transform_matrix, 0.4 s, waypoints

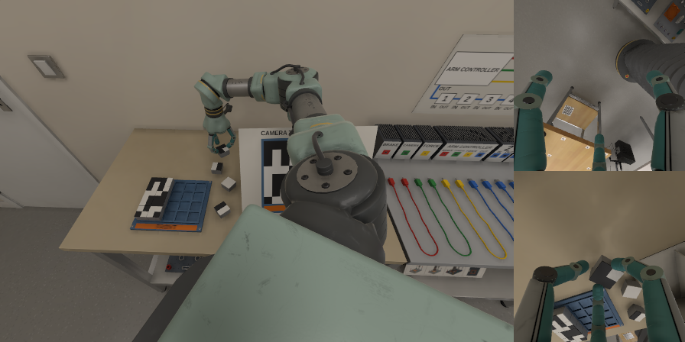R 474 -535 96, 0 0 -100, -89 45 0, 40, tips 0 -26 146, 26 13 146, -26 12 146. L 354 383 408, 0 0 -100, 0 -100 0, 142, tips 0 82 147, 71 -41 147, -71 -41 147. Base. Head -62 50. Camera 62 -69 671, 30 -56 -77, -88 -48 0
right matrix: -0.448 -0.894 -0.003 0.474 -0.894 0.448 -0.002 -0.535 0.003 0.002 -1.000 0.096; gripper: 0.040; thumb: 0.000 -0.026 0.146; index: 0.026 0.013 0.146; middle: -0.026 0.012 0.146
left matrix: 1.000 0.000 -0.002 0.354 0.000 -1.000 -0.001 0.383 -0.002 0.001 -1.000 0.408; gripper: 0.142; thumb: 0.000 0.082 0.147; index: 0.071 -0.041 0.147; middle: -0.071 -0.041 0.147
base: 0.000 0.000 0.000
head: -1.074 0.874

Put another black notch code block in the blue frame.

right matrix: 0.178 -0.984 -0.002 0.483 -0.984 -0.178 -0.002 -0.475 0.002 0.002 -1.000 0.103; gripper: 0.026; index: 0.020 0.012 0.145; middle: -0.019 0.012 0.145
left matrix: 1.000 0.000 -0.001 0.354 0.000 -1.000 -0.001 0.383 -0.001 0.001 -1.000 0.408
